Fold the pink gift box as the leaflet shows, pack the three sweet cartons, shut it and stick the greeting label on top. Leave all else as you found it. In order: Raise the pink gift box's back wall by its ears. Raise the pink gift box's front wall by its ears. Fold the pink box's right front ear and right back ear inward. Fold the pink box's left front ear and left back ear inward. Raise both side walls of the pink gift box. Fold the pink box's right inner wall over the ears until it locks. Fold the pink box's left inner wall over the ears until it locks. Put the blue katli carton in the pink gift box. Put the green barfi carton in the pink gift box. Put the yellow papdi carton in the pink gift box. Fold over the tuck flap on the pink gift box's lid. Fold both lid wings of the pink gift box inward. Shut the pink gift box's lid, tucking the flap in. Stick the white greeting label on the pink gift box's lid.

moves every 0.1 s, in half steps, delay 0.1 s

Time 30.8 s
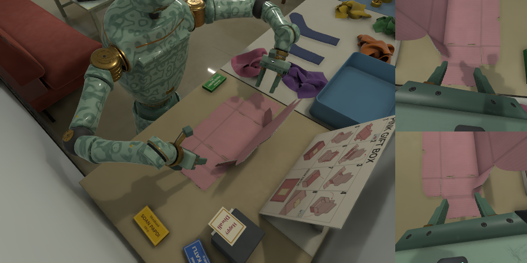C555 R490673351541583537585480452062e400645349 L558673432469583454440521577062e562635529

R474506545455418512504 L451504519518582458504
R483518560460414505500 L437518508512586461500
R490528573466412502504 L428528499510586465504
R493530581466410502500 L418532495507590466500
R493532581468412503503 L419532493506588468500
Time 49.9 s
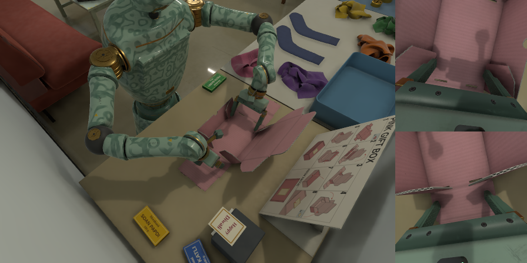C555 R503694362527591532576500435104e417646350 L537692402474591469424500565110e558636491

hold
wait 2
L501502498
L502504496
hold
hold
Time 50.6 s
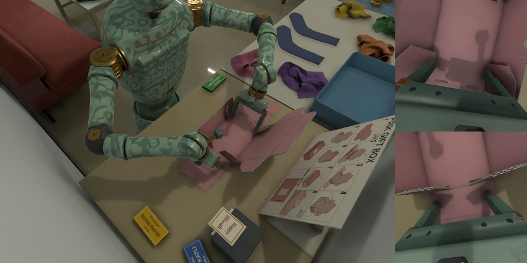C555 R503694362527591532576500435104e417646350 L537693402474591469424500565110e558636491

hold
L529496533500498500500
L557490567503498499490
L570486582506510492494
R497512496495498502500 L564486576513524482500
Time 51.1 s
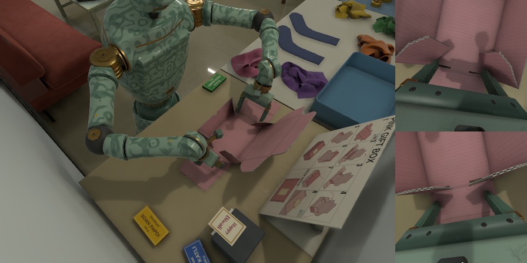C555 R503694362527591532576500435104e417646350 L545691411475592469423500564100e560636498

R489486486481490513500 L553484565518544471500
R477456474464478521493 L543480554519560465488
R471450467460456514500 L536480541514570467500
R467472467469436505494 L529486533507572475493
R471490467477428502500 L526494525504572482500
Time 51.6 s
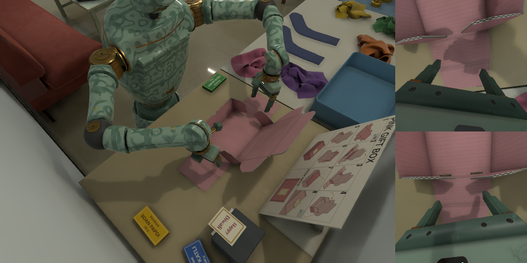C555 R498688356512598515589496454091e419637350 L557687425490599488462507592086e561625504

R479496470482428500496 L522500519501572487497
R483496474487428499500 L523504517501574489500
R485500475490426498496 L524508516501576489497
R488504474490426498500 L524516514501578489500
R490510475490426498500 L525526512502576492500
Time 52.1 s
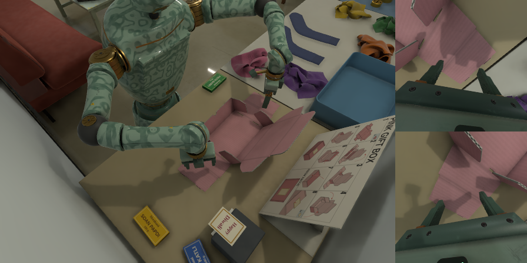C555 R493687349506599508598492519083e418631349 L563688430495600494528507596080e561622505

R490516473489424499500 L518536509501552494500
R492524474491426500500 L509540504501524498500
R495534482496450500500 L502526501
R497540492497478501497
R498526499 L497504501
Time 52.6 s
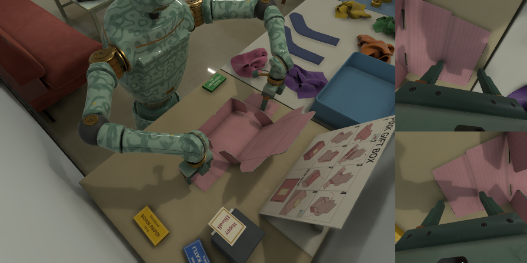C555 R492693343503600505573494568083e418630350 L567695431496600496557505582080e561624504

hold
hold
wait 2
R504504500501498498500 L491504500
R508506497501496498500 L483506499500496500500
R512506503 L479506492
